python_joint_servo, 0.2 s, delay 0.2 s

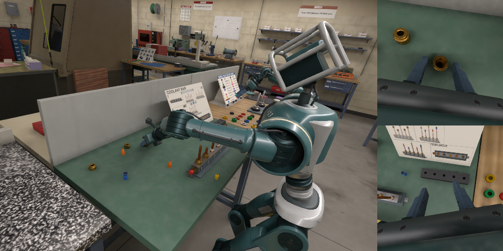R joints 83 99 -57 119 -78 74 2, 400 -405 264, 58 21 -79, 35 -94 1, 50. L joints 96 23 -125 76 -128 33 75, 680 130 23, 70 -12 -70, -18 -98 -1, 50. Torso joints 371. Base. Camera 16 833 586, 46 -78 -42, -83 -54 10
right.servo_j([1.453, 1.734, -0.997, 2.080, -1.355, 1.294, 0.037])
right.gripper.move(0.050)
left.servo_j([1.670, 0.405, -2.173, 1.326, -2.234, 0.578, 1.309])
left.gripper.move(0.050)
torso.move(0.371)
base.move(0.000, 0.000, 0.000)

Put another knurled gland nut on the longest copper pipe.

left.servo_j([1.649, 0.392, -2.170, 1.294, -2.239, 0.565, 1.306])
